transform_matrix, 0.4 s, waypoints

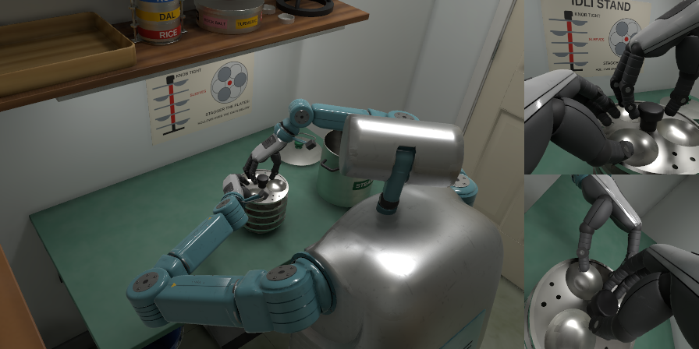R 555 -81 178, -1 -1 -100, 31 95 -1, 37, tips 15 21 124, 22 73 125, 4 73 125. L 547 -23 162, 17 -75 -64, -96 1 -26, 34, tips 15 -22 124, 21 -71 126, 4 -71 125. Base. Camera -270 620 1042, 60 -51 -62, -61 -79 6
right matrix: -0.951 0.310 -0.007 0.555 0.311 0.950 -0.011 -0.081 0.003 -0.013 -1.000 0.178; gripper: 0.037; thumb: 0.015 0.021 0.124; index: 0.022 0.073 0.125; middle: 0.004 0.073 0.125
left matrix: -0.202 -0.965 0.168 0.547 -0.665 0.009 -0.747 -0.023 0.719 -0.262 -0.643 0.162; gripper: 0.034; thumb: 0.015 -0.022 0.124; index: 0.021 -0.071 0.126; middle: 0.004 -0.071 0.125
base: 0.000 0.000 0.000

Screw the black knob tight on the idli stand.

right matrix: -0.970 -0.244 0.000 0.555 -0.244 0.970 -0.001 -0.080 0.000 -0.001 -1.000 0.178; gripper: 0.038; thumb: 0.015 0.020 0.124
left matrix: -0.204 -0.965 0.167 0.546 -0.669 0.013 -0.743 -0.023 0.715 -0.263 -0.648 0.156; thumb: 0.015 -0.023 0.124; middle: 0.004 -0.072 0.125
